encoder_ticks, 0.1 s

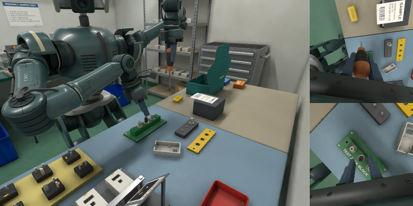R joints 74 24 -78 123 -111 87 35, 351 19 90, 16 29 -94, 87 -49 0, 30. L joints 137 57 -107 123 -57 96 134, 326 219 266, 0 -1 -100, 94 -34 0, 29. Torso joints 344. Base. Camera 775 -405 413, -59 68 -43, 76 65 -1
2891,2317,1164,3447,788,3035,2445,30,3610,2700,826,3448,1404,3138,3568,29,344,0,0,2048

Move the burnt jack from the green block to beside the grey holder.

2889,2317,1163,3450,791,3038,2449,30,3610,2700,826,3448,1404,3139,3568,0,344,0,0,2048
